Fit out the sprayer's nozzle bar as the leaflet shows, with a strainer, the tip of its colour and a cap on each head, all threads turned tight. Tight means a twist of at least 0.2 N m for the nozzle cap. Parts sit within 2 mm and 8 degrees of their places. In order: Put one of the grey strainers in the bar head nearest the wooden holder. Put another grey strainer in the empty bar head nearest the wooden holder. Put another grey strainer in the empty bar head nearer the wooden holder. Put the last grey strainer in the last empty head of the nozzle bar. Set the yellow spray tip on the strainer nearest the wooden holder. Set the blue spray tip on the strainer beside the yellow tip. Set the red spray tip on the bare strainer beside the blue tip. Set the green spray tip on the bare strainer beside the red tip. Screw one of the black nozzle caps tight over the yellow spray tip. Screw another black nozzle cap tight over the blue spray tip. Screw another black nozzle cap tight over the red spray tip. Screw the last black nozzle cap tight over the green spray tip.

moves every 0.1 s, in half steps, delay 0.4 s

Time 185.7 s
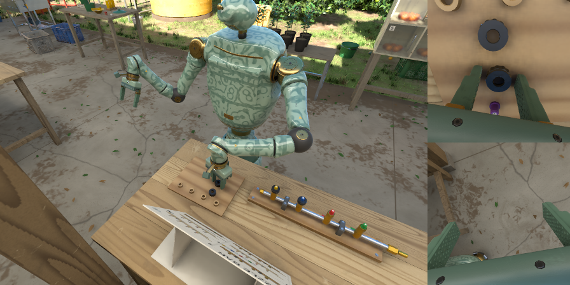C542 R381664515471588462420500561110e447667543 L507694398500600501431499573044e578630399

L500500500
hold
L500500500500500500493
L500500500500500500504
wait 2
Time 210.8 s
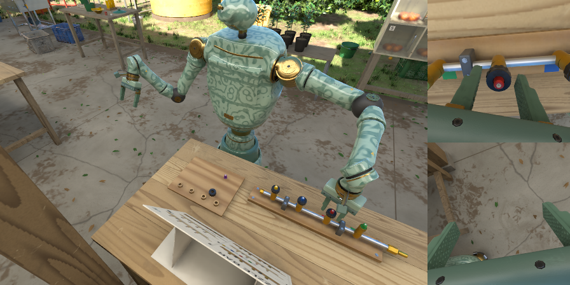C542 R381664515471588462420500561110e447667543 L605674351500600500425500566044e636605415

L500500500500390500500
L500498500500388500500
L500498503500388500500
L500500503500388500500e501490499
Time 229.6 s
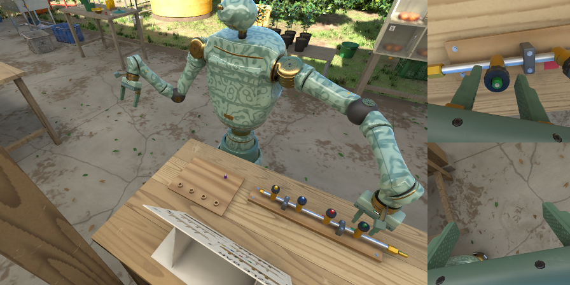C542 R381664515471588462420500561110e447667544 L626674339499600500429500570044e630608411

L500500500500392500500
L500498500500392500500
L500498500501392501500
L501500501501392501500
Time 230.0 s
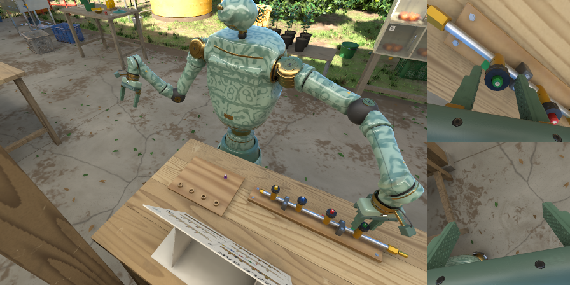C542 R381664515471588462420500561110e447667544 L626674339500600499400500497044e631607411

L499500501500390500500
L499498501500390500500
L500498500500392500500e499492499
L501498501500392500500
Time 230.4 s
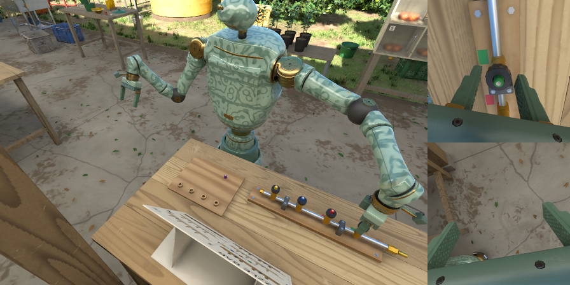C542 R381664515471588462420500561110e447667543 L626674339500600500441500419044e630607411

L500498500500392500500
L500500500500400500500
L500500500500436500500
hold
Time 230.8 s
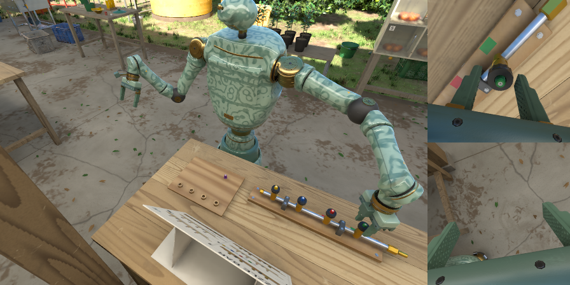C542 R381664515471588462420500561110e447667543 L626674339500600500508500400044e630607411

hold
hold
L503498500
L504498499500500500481
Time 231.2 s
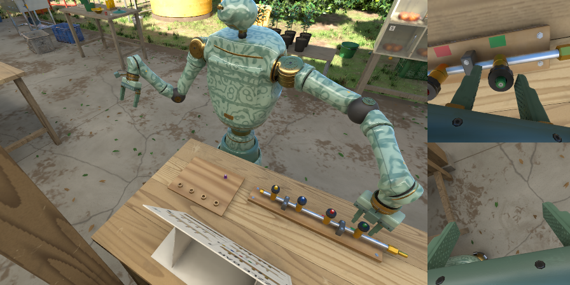C542 R381664515471588462420500561110e447667543 L626674339500600500562500422044e630606410

hold
hold
L500500500
L500500500500508500500
L500500500500546500493
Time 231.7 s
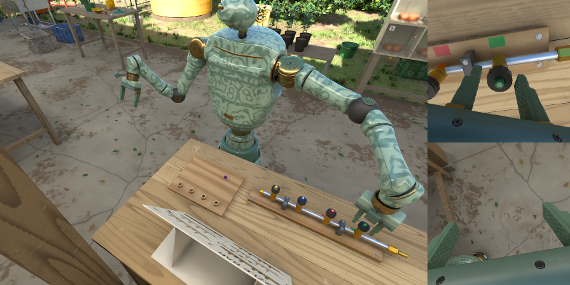C542 R381664515471588462420500561110e447667543 L626674339500600500562500422033e630606410

L500500500500588500504
L500500500500608500500
L500500500500612500500
L500500500500612500500
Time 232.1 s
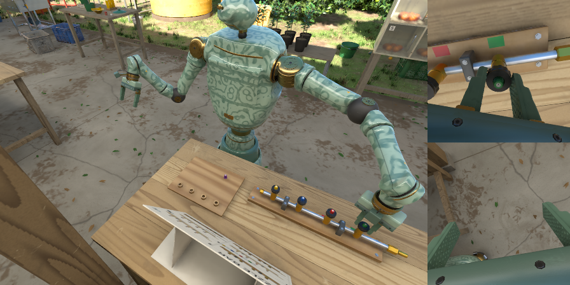C542 R381664515471588462420500561110e447667543 L626674339500600500560500420031e630606410

L500500500500612500500
L500500500500612500500
L500500500500614500500
L500500500500614500500
